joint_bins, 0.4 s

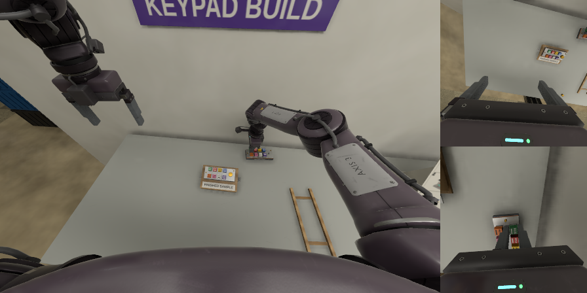R joints 83 6 -128 37 -59 26 -139, 633 -173 41, 0 0 -100, 100 -1 0, 18. L joints -16 141 35 109 -78 48 137, 432 276 431, 0 0 -100, 0 -100 0, 110. Torso joints 850. Base. Head 0 51. Camera 134 1 694, 62 0 -78, 0 -100 0

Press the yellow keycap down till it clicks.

127 127 127 126 128 129 128 75 127 129 128 127 128 128 128 255 128 128 128 128 128 128
